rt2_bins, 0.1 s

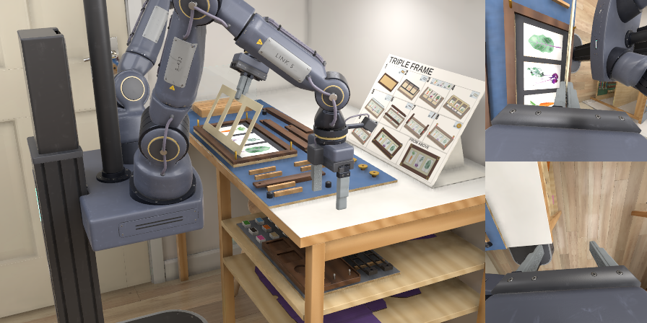R 341 -449 120, 0 0 -100, 0 -100 0, 92. L 415 217 163, -48 -27 -83, -87 1 50, 2. Camera -257 -1450 653, 35 86 -37, 92 -38 -3

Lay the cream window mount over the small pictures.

0 128 128 128 128 128 128 42 128 128 126 130 128 128 255
